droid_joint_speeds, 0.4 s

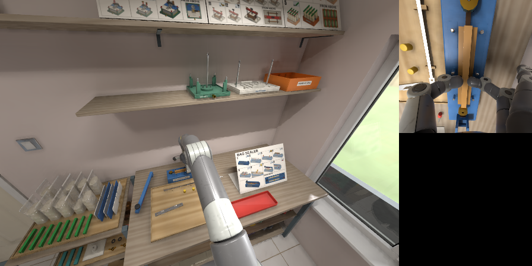R joints -3 63 -6 59 -13 68 -21, 777 6 71, 0 0 -100, 100 -1 0, 7, tips 0 -17 157, 30 114 165, 0 14 159, -30 114 165. Torso joints 794. Base. Camera 26 131 886, 81 -25 -53, -29 -96 0

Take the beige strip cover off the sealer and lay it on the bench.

[0.00, -0.08, -0.01, -0.02, -0.04, 0.14, -0.05, 1.00, 0.000, 0.000, 0.000, 0.000, -0.023, 0.014, 0.000, 0.000, 0.000, 0.000, -0.025, 0.014, 0.000, 0.000, 0.000, 0.000]
